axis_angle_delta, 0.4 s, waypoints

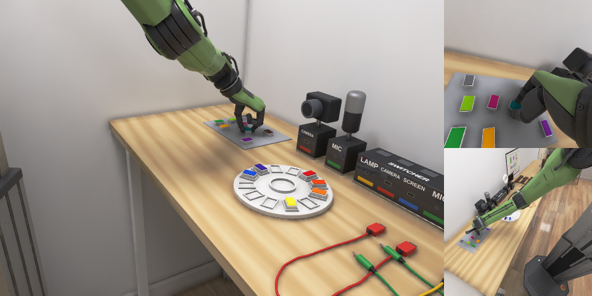R 391 -570 869, 15 0 -99, -1 -100 0, 7, tips 15 30 124, 16 59 125, 6 44 73, -10 40 64. Base. Camera -601 -437 1245, 91 -5 -41, -4 -100 3

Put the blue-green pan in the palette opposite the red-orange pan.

position: -0.4 -0.2 2.0; rotation: -0.70 -0.14 0.70 3.3; gripper: 0.0; thumb: 0.1 1.3 -0.4; index: 0.2 -1.3 -0.4; middle: 0.0 0.0 -0.4; ring: 0.0 0.0 -0.4
base: 0.0 0.0 0.0
